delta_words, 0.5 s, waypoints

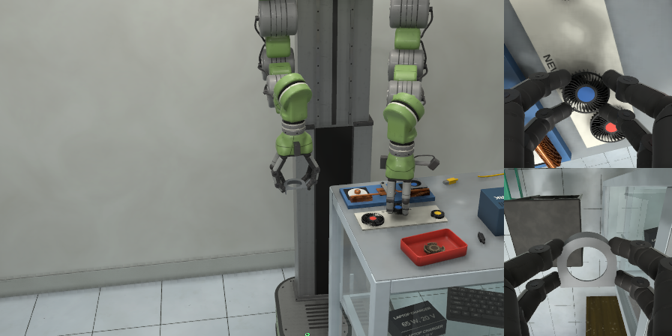R 76 764 1450, 0 100 0, 99 0 11, 39, tips 18 -28 146, 18 26 146, -18 32 146, -18 -34 146. L 332 798 1370, 0 100 0, -26 0 -97, 28, tips 19 21 146, 18 -24 146, -18 -24 146, -18 19 146. Base. Camera 836, -2 44 90, 100 5 0

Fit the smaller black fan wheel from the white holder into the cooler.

R away 1 close 15t499523493i504467486m504462484r504537486 L left 16 up 30 away 22 cw 13 close 15t500488496i500516495m500516495r500485495 B500500500
